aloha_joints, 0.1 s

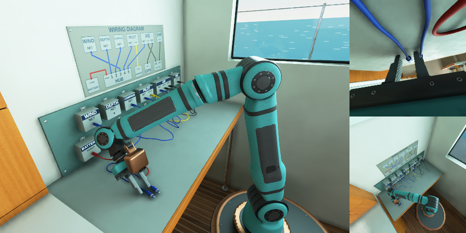R joints -31 9 108 27 100 -145, 465 355 16, -70 11 -70, -15 -99 0, 26. Camera 107 696 531, 47 -76 -44, -86 -51 -4
[-0.534, 0.156, 1.877, 0.473, 1.748, -2.529, 0.24]

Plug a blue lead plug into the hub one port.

[-0.552, 0.139, 1.901, 0.483, 1.737, -2.517, 0.20]
